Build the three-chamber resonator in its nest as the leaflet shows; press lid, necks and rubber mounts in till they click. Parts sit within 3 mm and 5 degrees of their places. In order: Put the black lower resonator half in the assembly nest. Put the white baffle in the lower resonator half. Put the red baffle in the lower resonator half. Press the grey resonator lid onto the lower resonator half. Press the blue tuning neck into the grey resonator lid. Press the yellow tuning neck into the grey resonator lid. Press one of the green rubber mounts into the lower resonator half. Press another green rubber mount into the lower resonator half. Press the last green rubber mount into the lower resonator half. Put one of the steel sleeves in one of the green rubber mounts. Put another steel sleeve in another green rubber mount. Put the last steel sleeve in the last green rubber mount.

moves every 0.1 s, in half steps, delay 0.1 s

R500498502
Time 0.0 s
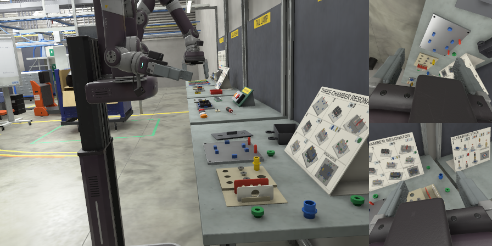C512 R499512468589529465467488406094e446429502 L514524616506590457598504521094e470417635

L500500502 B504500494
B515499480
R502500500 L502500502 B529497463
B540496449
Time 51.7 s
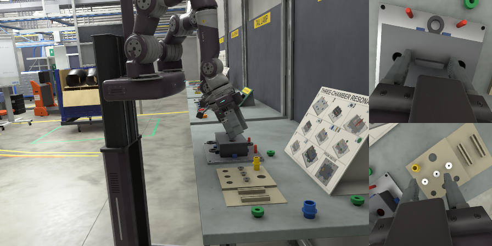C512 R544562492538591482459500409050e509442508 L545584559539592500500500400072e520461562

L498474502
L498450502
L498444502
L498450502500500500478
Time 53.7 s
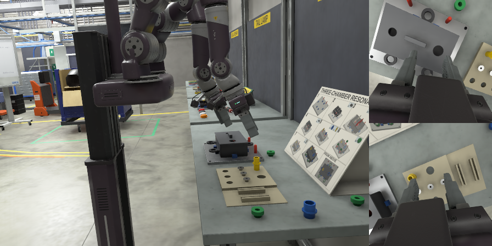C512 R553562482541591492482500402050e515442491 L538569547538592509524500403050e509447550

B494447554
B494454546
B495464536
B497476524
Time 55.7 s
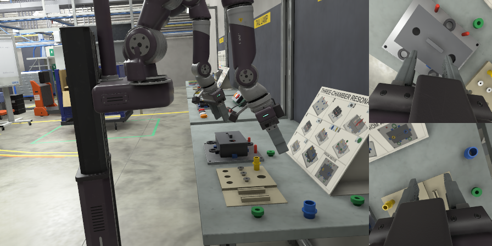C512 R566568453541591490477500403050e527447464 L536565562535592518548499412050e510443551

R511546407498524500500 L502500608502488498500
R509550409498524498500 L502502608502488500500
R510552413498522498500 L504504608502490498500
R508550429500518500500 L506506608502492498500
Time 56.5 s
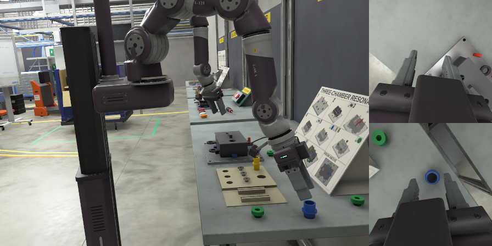C512 R571587423538590480453500412050e531468443 L539568611533591523559499419050e509446594

L505514604
L505518588
L504518568504500498500
L502510540
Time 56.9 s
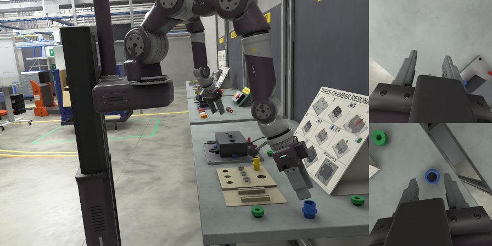C512 R571587424538590480453500412050e531468444 L539571629534591524559499419050e506450605

L501502514502500500500
hold
hold
hold
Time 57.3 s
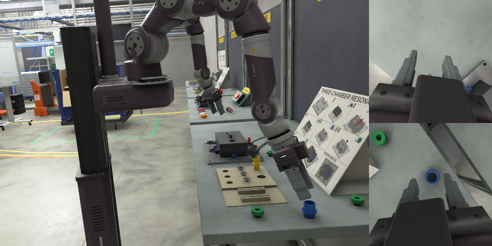C512 R571587424538590480453500412050e531468444 L540572632534591525558500419050e506452608

hold
R506518494
R511538489
R511540489 L498498500
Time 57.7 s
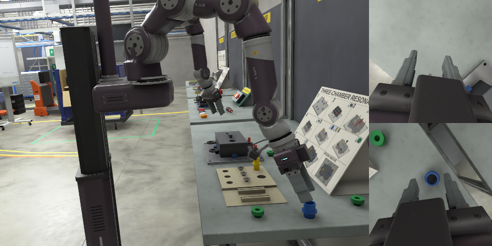C512 R572590423538590480453500412050e532470443 L540572632534591525558500419050e506452608

R506532494
R502516498
hold
hold
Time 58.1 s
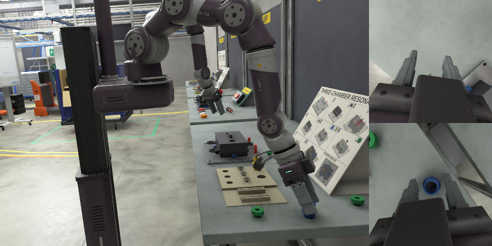C512 R574595421538590480453500412050e533477442 L540572632534591525558500419050e506452608

R496498500500500500460
R498498500500500500460
R498498500500500500465
hold
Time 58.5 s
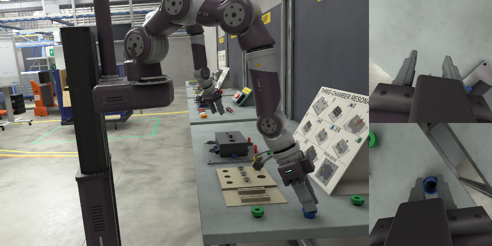C512 R574595421538590480453500412026e533477442 L540572632534591525558500419050e506452608

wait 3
R495482520500496500500
R490464545500492500500
R484460571500486500500
R479464591500480500500
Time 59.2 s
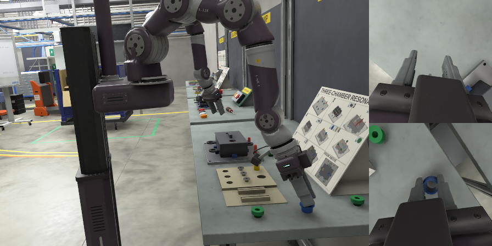C512 R573592426539590481456500410026e533473445 L540572632534591525558500419050e506452608

R477468601500476500500
R477472603502476500500
R477474605502474500500
R477476605502470500500
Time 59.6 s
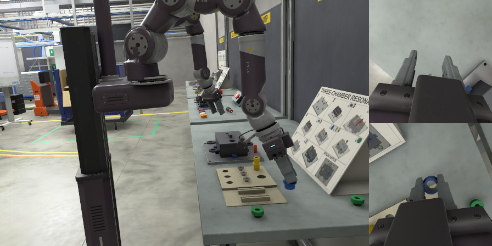C512 R568585447541590487470499404026e534465457 L540572632534591525559500419050e506452608

R477478605502468500500
R475478605502468500500
R475478605502468500500
R475480605502466502500
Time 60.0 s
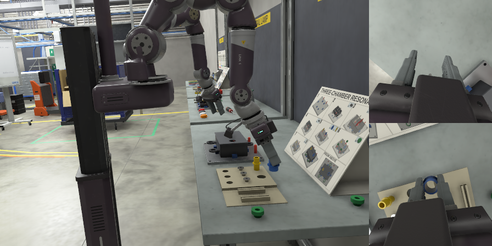C512 R563580469543590496492499400026e533459471 L540572632534591525559500419050e506452608

R477482605502464502500
R475482605502464500500
R475482605502464500500
R475484605502464500500
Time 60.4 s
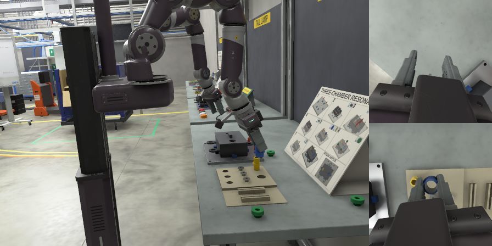C512 R558576492542590507517499401026e530455487 L540572632534591525559500419050e506452608

R475486605502462500500
R474486608502464500500
R476488607502464502500
R475490605502466502500
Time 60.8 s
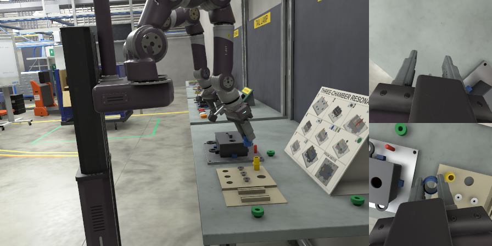C512 R553573515539590517542499409026e524453502 L540572632534591525559500419050e506452608

R475494605502468500500
R473500604502468500500
R476510587502474502500
R483516565502482502500
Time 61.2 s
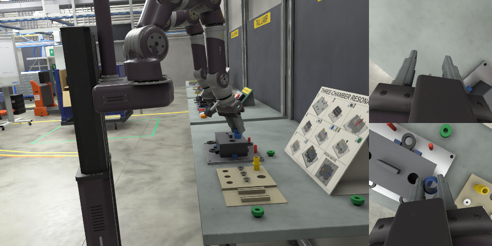C512 R547573541533591527564499423026e517454517 L540572632534591525559500419050e506452608

R490512535502490500500
hold
R498498498502498500500
hold
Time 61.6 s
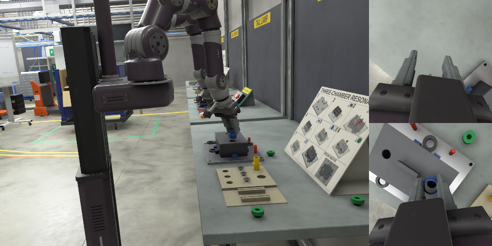C512 R545575547531591529569500427026e516455519 L540572633534591525558500419050e506452608

hold
R496502500
R492506500
R494510498
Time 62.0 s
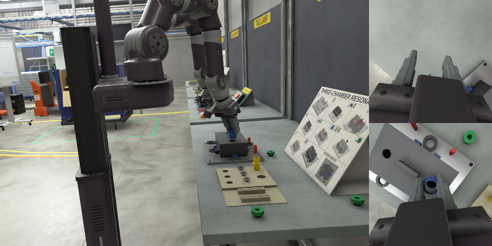C512 R545575547531590530569500428026e516456519 L540572632534591525558500419050e506452608

R496510496
R498512496
R498512498
hold
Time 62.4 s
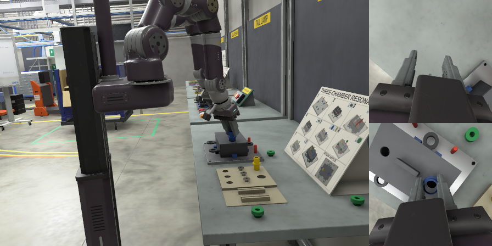C512 R544578547531590529569500428026e517459520 L540572632534591525558500419050e506452608

hold
hold
R498508498
R498520498
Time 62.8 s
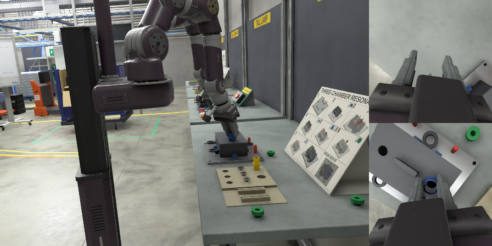C512 R544579547531590529569500428026e517459520 L540572632534591525558500419050e506452608

R500522498
R502516500
R502518500
R502522502
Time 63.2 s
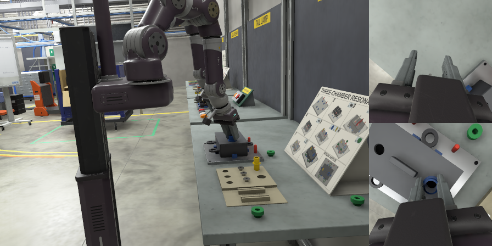C512 R544582547531590530569500428026e518462521 L539572632534591525558500419050e506452608

hold
hold
R500508500
R500496498
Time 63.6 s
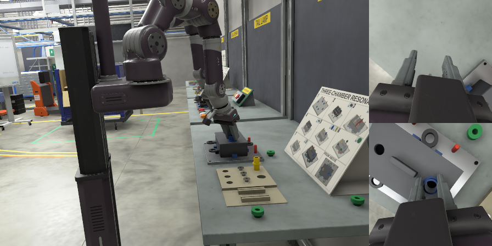C512 R544582547531590530569500428026e518462521 L539572632534591525558500419050e506452608

R498492498
hold
hold
hold
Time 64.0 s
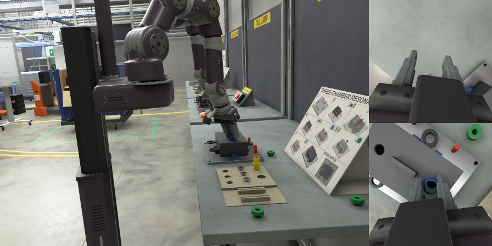C512 R544581547531591529569500428026e517461521 L540572633534591525558500419050e506452608

hold
R500500498
R500504498502500500518
hold
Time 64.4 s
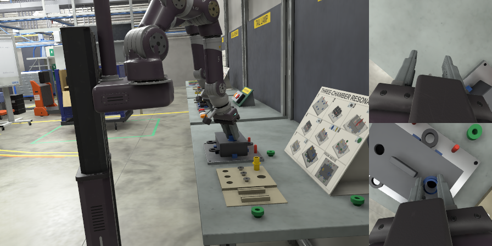C512 R544581547531590529569500428026e517461521 L540572632534591525558500419050e506452608

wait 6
R498498496
hold
hold
hold
R498470498
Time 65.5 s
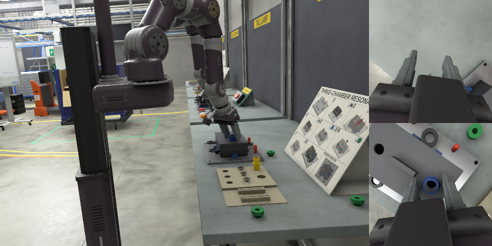C512 R544582547531590530569500428044e518462521 L540572632534591525558500419050e506452608

R500444492500502500500
R506448464500510500500
R514470431498518502500
R521490411498524502500
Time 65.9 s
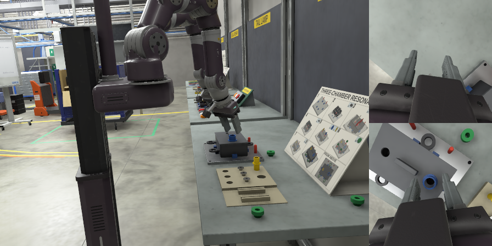C512 R545573544532590529567500426044e516454517 L540572633534591525558500419050e506452608

R525504401498528502496
R523514399498530502500
R521520399498532500500
R521524399498532500500
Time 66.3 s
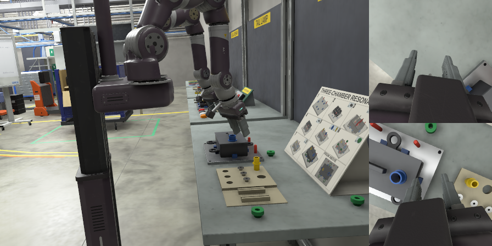C512 R550574525535591522551501414040e522453506 L540572632534591525558500419050e506452608

R519528403496530502500
R516532419496526502500
R511532439498520500500
R504520466498512500500
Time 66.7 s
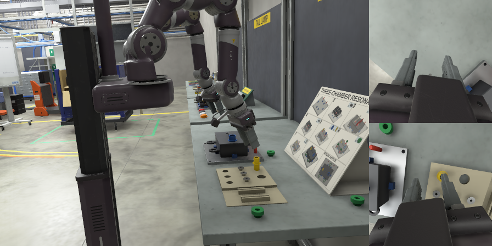C512 R555580505537592513532501405040e529458495 L540572632534591525558500419050e506452608

hold
hold
R498498498
R500502498
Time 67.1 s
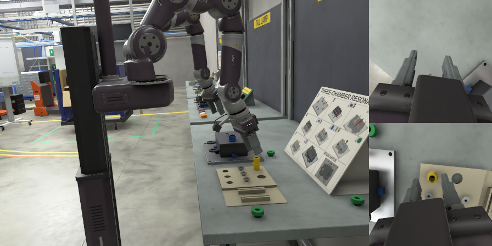C512 R556582501538592511527500404040e531460493 L540572632534591525558500419050e506452608

R506520498
R510538497
R510540499
R506530500
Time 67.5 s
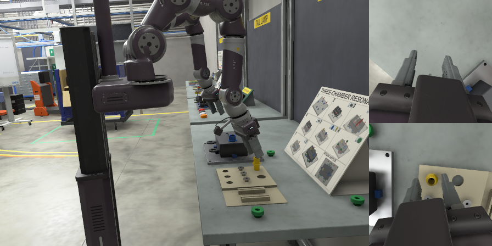C512 R558587501538592510527500404040e533465493 L540572632534591525558500419050e506452608

R500516500
R498504498
hold
R498498498500500498460
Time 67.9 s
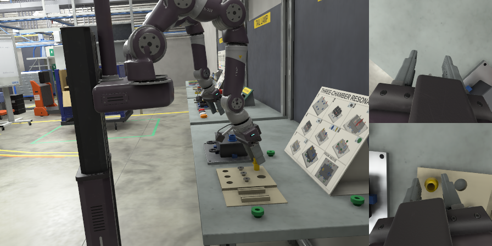C512 R559591501538592510527500404040e534469493 L540572632534591525558500419050e506452608

hold
hold
hold
hold
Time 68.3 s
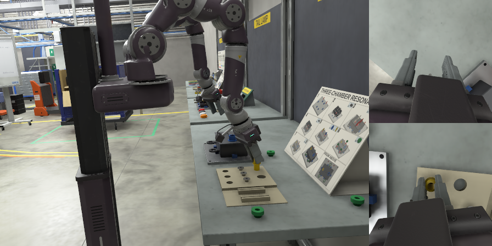C512 R559591501538592510527499404019e534469494 L540572632534591525558500419050e506452608

hold
R500478500
R498458502
R497440512502496500500
R493428528502490500500
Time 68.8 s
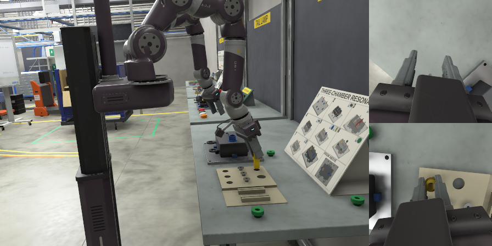C512 R558585502539592510527500404019e533465494 L540572632534591525558500419050e506452608

R491428555500482502500
R486438579500476502500
R483450595500470500500
R483460603500468500500
